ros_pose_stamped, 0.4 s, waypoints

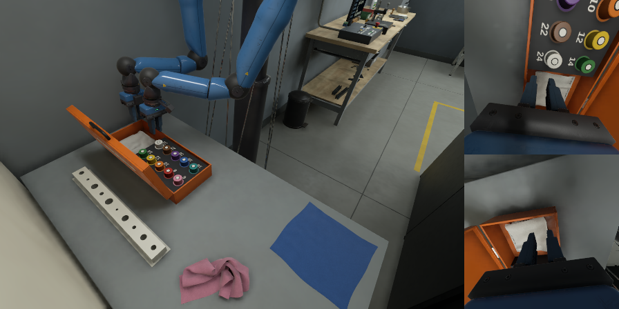R 378 -270 108, 10 5 -99, -99 0 -10, 23. L 379 -136 108, 10 -3 -99, 99 0 10, 22. Base. Camera 779 587 701, -58 -44 -69, -64 77 4
right_pose: {position: {x: 0.3785, y: -0.2696, z: 0.1081}, orientation: {x: -0.707, y: 0.705, z: -0.021, w: 0.053}}
right_gripper: {position: 0.0228}
left_pose: {position: {x: 0.3785, y: -0.1363, z: 0.1084}, orientation: {x: 0.707, y: 0.705, z: 0.027, w: 0.045}}
left_gripper: {position: 0.0220}
base: {forward: 0.0000, left: 0.0000, turn_left: 0.000}

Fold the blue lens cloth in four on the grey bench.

right_pose: {position: {x: 0.3678, y: -0.2738, z: 0.1307}, orientation: {x: -0.707, y: 0.707, z: -0.007, w: 0.022}}
right_gripper: {position: 0.0288}
left_pose: {position: {x: 0.3674, y: -0.1103, z: 0.1308}, orientation: {x: 0.708, y: 0.705, z: 0.010, w: 0.020}}
left_gripper: {position: 0.0289}
base: {forward: 0.0000, left: 0.0002, turn_left: 0.000}
